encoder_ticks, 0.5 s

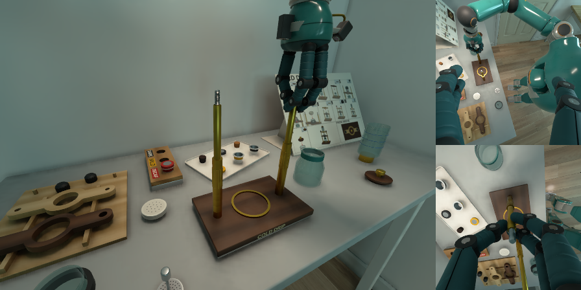R joints 85 57 -56 93 89 -100 -134, 508 -200 990, 0 0 -100, -99 -13 0, 0, tips 0 -8 145, 12 11 147, -12 4 146. L joints 112 55 -29 77 -49 107 -101, 380 85 1381, -16 -67 -72, -98 5 17, 126, tips 0 75 145, 12 -74 147, -12 -74 147. Torso joints 468. Base. Head -9 24. Camera 199 -14 1052, 90 -14 -41, -15 -99 0
3019,2701,1408,3109,3059,913,527,0,0,-8,145,12,11,147,-12,4,146,3320,2671,1722,2924,1492,3263,903,126,0,75,145,12,-74,147,-12,-74,147,468,0,0,2048,1950,2321

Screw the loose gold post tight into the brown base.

3018,2708,1409,3118,3061,912,1242,0,0,-3,143,12,6,145,-12,2,145,3322,2672,1723,2924,1493,3263,904,126,0,75,145,12,-74,147,-12,-74,147,468,0,0,2048,1950,2321
